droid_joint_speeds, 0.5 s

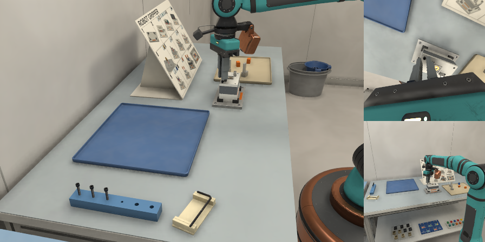R joints -22 -2 100 2 82 155, 590 224 102, -1 3 -100, 73 -68 -3, 12. Camera 254 1189 495, 39 -78 -48, -90 -44 -2

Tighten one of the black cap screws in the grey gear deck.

[-0.02, 0.00, -0.01, -0.06, 0.00, -2.03, 0.89]
